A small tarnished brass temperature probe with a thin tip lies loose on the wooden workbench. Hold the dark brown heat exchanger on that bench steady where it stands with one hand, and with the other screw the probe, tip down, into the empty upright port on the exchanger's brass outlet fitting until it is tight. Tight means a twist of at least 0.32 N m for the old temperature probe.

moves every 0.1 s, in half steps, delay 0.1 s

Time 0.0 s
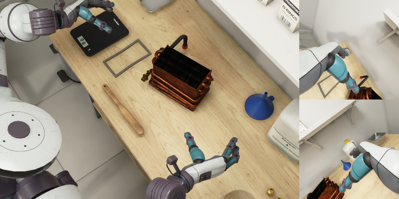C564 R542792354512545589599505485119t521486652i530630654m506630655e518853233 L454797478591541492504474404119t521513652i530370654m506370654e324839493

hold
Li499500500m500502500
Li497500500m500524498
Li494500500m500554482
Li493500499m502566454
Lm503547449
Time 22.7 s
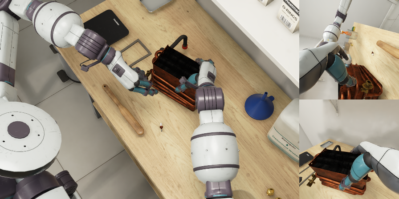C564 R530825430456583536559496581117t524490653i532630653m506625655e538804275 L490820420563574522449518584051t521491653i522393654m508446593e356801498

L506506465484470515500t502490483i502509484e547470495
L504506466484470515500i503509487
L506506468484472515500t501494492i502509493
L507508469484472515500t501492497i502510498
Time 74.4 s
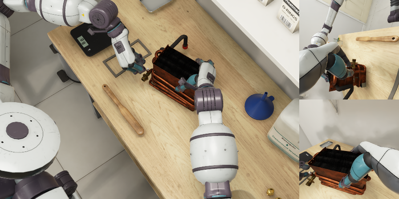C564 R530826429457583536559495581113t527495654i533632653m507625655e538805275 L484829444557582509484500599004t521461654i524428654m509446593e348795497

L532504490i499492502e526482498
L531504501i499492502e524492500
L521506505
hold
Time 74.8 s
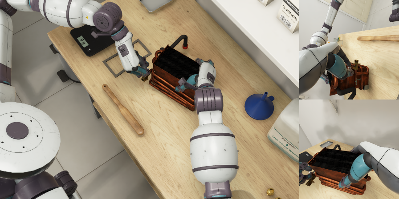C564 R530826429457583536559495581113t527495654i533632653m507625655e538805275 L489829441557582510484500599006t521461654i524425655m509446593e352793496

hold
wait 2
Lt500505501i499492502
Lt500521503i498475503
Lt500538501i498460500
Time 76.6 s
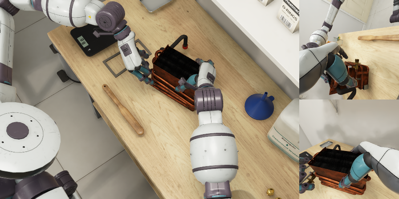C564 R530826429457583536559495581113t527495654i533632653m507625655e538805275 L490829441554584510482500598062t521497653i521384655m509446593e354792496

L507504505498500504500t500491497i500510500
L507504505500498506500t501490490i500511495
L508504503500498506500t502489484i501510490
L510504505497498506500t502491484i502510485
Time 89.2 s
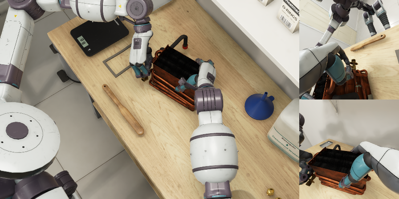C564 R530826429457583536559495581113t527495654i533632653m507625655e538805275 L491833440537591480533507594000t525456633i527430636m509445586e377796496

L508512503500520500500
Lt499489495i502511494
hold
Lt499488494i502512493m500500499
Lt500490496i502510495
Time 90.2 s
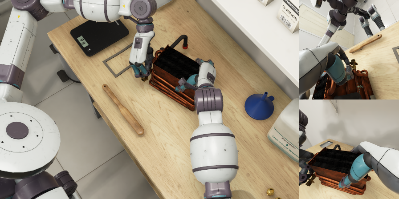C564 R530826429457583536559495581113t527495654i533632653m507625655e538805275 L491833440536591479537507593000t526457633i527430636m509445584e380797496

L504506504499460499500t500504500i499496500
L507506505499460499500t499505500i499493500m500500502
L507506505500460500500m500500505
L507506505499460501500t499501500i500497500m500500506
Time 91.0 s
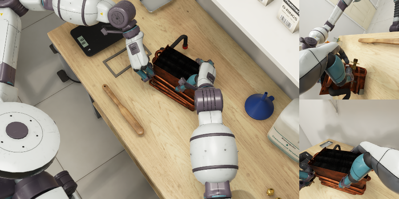C564 R530826429457583536559495581113t527495654i533632653m507625655e538804275 L492834441543590502480508598007t524461633i527422636m508446592e362793497

L506504503500492500500
hold
L507506505
Lt500499500i500502500
Lt500496500i500505500
Lt500496500i500505500
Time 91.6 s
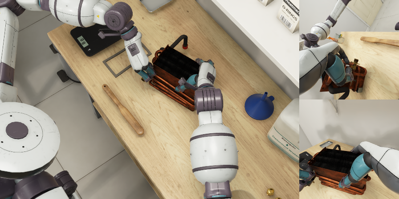C564 R530826429457583536559495581113t527495654i533632653m507625655e538804275 L492834441543590505474508596007t524461633i527422636m508446593e360792497

Lt500496500i501505500
Lt500497500i501506500
Lt500497500i501505500
Lt500502500i500506500
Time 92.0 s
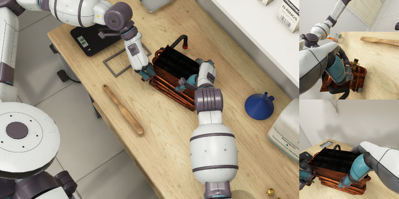C564 R530826429457583536559495581113t527495654i533632653m507625655e538804275 L492834441543590505474508596000t524457633i527428636m508446593e360792497

Lt500498498i500503497m500500499
Lm501500498
L508510506500510500500t501495498i501504497m501500497e507498499
L508512506500520500500i501504499
L510512505499526501500t501495499i501505499m500500498
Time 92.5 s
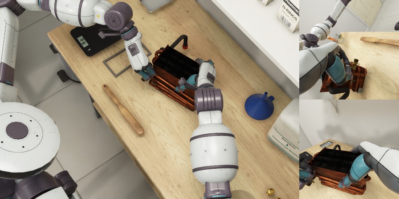C564 R530826429457583536559495581113t527495654i533632653m507625655e538805275 L492834441543590504476507597000t524456632i527431635m509446591e360792497

L510514505499528501500i501506498m500500498
L508514503499528501500t500494499
L508516503499526501500
L511516503500526503500t500493498i501507497m500500498
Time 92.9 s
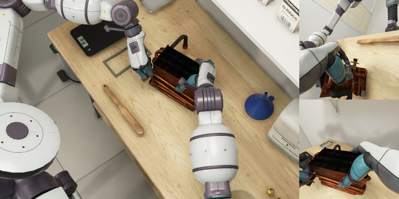C564 R530826429457583536559495581113t527495654i533632653m507625655e538805275 L492834440543590495495508600000t525456632i527431636m509446588e365794497

L511516503501526501500
L511518501500528500500t500493497i501509496
L510518502499528501500
L511518501500528503500t500491497i502510495m500500499
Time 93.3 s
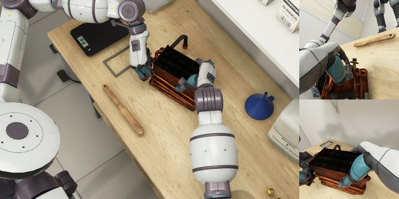C564 R530826429457583536559495581113t527495654i533632653m507625655e538805275 L492834440542590487514507599000t525456632i527431636m509446586e371796497

L511518501501528501500
L511518501500528500500e536500495
L511520501499524501500t499490496i502511494m500500498e533500494
L511520501500516503500e521504497
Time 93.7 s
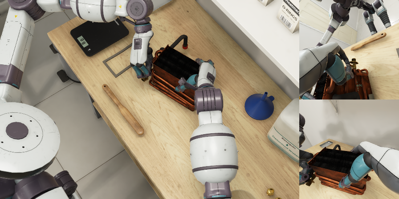C564 R530826429457583536559495581113t527495654i533632653m507625655e538805275 L492834440538590480533507594000t526456632i527431636m509446586e378797496

hold
hold
Lt500488496i503512494
hold
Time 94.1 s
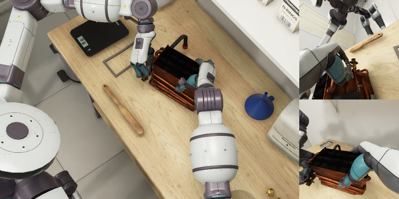C564 R530826429457583536559495581113t527495654i533632653m507625655e538805275 L492834439536590477539507592000t526456632i527431635m509446584e381797495

L507520502
L506520503t500486494i500514492m500499499
L506522503
L507520505
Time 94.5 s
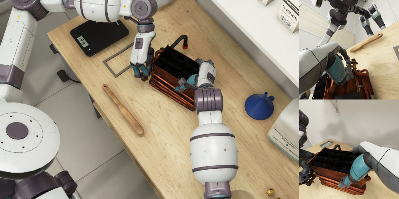C564 R530826429457583536559495581113t527495654i533632653m507625655e538805275 L492834439536591478539507592000t525456633i529431636m509445584e381797496

L506520503t502485493i503515492m500500498
hold
Lt502484492i503516491
hold
Lt502483492i502517490m500500499
hold
Lt503482491i503518489m500500499
L504522504
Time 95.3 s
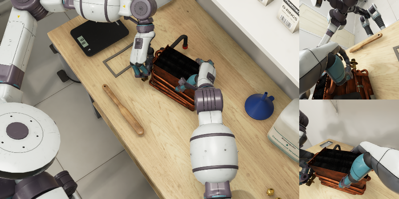C564 R530826429457583536559495581113t527495654i533632653m507625655e538805275 L492834439536590477539507592000t524456632i529431636m509445580e380797496

Lt503480491i503519489m500500499
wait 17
L507512505t503485493i503515492
L507504505t501495498i501505498
L506502503t500501500i500500499
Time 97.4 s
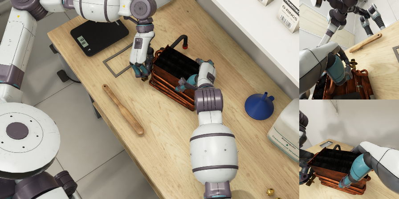C564 R530826429457583536559495581113t527495654i533632653m507625655e538805275 L491834440536591478539507592000t523456633i527431636m509445579e380797496

L504502504497498500500i499499500
L503504506499488501500t500501500
L503504506499474501500t500502499i500498500
L504504504499468501500t500504500i500496500
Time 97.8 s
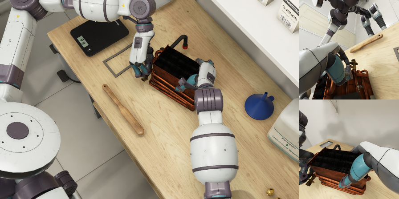C564 R530826429457583536559495581113t527495654i533632653m507625655e538805275 L491833440536590477538508592000t523457633i527430635m509445579e379797496

L504504504499466501500t500505500i499492500m500501504
L506504503499466501500i499494500m500500507
L506504503499468501500t501501501m500500507
L504504504499468501500m499500508e463490501
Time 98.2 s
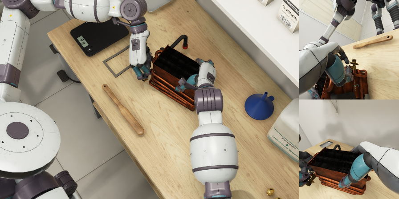C564 R530826429457583536559495581113t527495654i533632653m507625655e538805275 L491833440540591487513508599007t523462633i526423636m509446583e371796497

L504504504499468501500t501499500m499501506
L504504502496466501500m500500505
L506506503496466501500
L507504505499468501500
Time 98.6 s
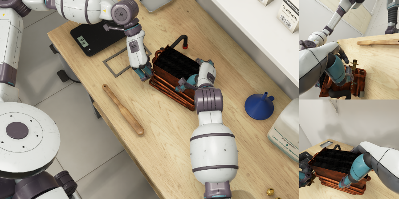C564 R530826429457583536559495581113t527495654i533632653m507625655e538805275 L491833440541591495492509599007t524461633i526422636m508446591e364794497

L506506503499470501500e472480496
L507504502499482499500
L506504503499494499500
L505506506
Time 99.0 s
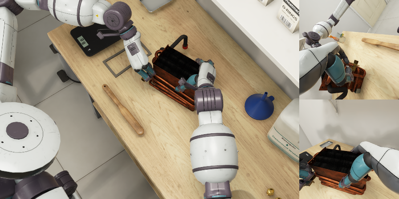C564 R530826429457583536559495581113t527495654i533632653m507625655e538805275 L491833440540592503469510595007t524461633i526422636m509445593e359791496

hold
hold
Lt500499500i500502500
Lt500495500i501505500
Li501505500
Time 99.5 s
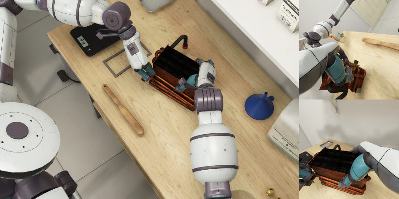C564 R530826429457583536559495581113t527495654i533632653m507625655e538805275 L491833440541591503469511594007t524461633i526423636m509445593e358791496

Li501505500
Lt500497500i500505500
Lt500502500i500505500
Li500505500
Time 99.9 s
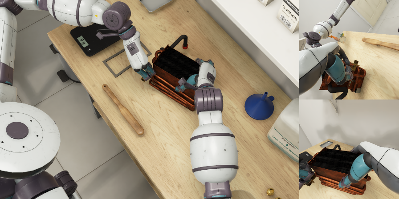C564 R530826429457583536559495581113t527495654i533632653m507625655e538805275 L491833440541591503469511594000t524457633i527429636m509445593e358791496

Lt500497498i500503498
Lm500500498
Lt501495499i501503498m500500497
hold
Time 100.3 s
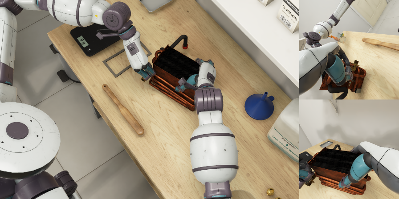C564 R530826429457583536559495581113t527495654i533632653m507625655e538805275 L491833440541591503469511594000t524457633i527432635m509445592e358791496

Lt501495498i501505498m500500497
Lt501494498
Li501506497m500500498
hold
Lt501493497i501507497m500500498
Lt501492496i501507496
hold
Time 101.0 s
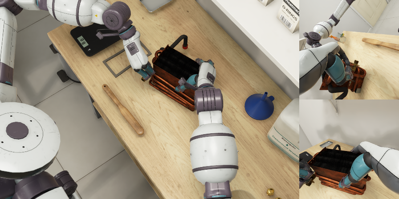C564 R530826429457583536559495581113t527495654i533632653m507625655e538805275 L491833440541591503469511594000t524457633i527432635m509445586e358791496

Lt501490496i501508496m500500499
hold
Lt502489495i502509495m500500499
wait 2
Lt502488494i502511494m500500498
hold
Lt502487493
hold
Lt502486492i502512493m500500499
hold
Lt502484492i503513493m500500499
hold
Lt502483491i502514492m500500499
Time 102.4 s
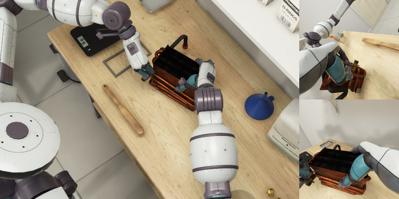C564 R530826429457583536559495581113t527495654i533632653m507625655e538805275 L491833440541591503469511594000t524456634i528432635m509445583e358791496

hold
Lt503485493i499511494m500499498
Lt504484493i501512493
Li502513492
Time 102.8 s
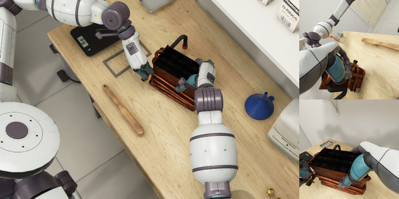C564 R530826429457583536559495581113t526495654i533632653m507625655e538805275 L490833441541591503469511594000t522452631i530438633m509445582e357791496

Lt505482491i502514491m500500499
hold
Lt506480490i503515490m500500499
Lt506481490
L511506503t505487494i502508494m500501502
L508506503t503499498i499494499m499500507
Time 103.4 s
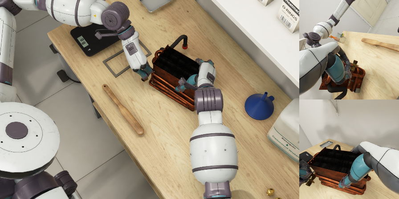C564 R530826429457583536559495581113t526495654i533632653m507625655e538805275 L489833441541591503469511594000t521452632i529439634m509444579e357791496

Lt503508501i498485501m499501511
L508504503t503509502i498485502m500501509
L508504503500508503500t501509502i498487503m500500506
L511506503500518503500t500504500i499495501
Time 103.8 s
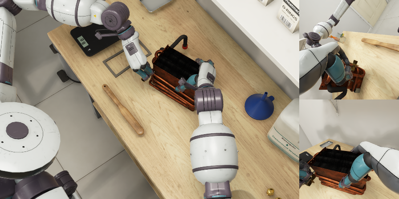C564 R530826429457583536559495581113t527495654i533632653m507625655e538805275 L490833441541591503469511594001t524457633i527427634m508446590e357791496

L513508505500522500500t500501500i500499500m500500502
L513506505500522500500
L511506506500522500500
L513506505499520501500
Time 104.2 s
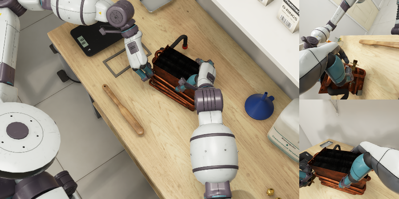C564 R530826429457583536559495581113t526495654i533632653m507625655e538805275 L490833440541591498483510598007t524461633i526422635m509446593e361793497

L511508503500512503500
L508506503
L507504505
hold
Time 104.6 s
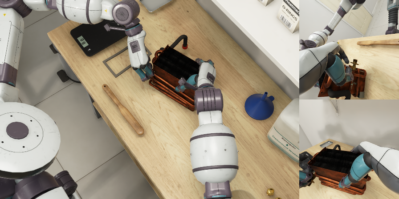C564 R530826429457583536559495581113t527495654i533632653m507625655e538805275 L491834440540592494492510599006t524461633i526422635m509446593e365794497

Lt500498500i500502500
Lt500494500i500505500
hold
Li501505500
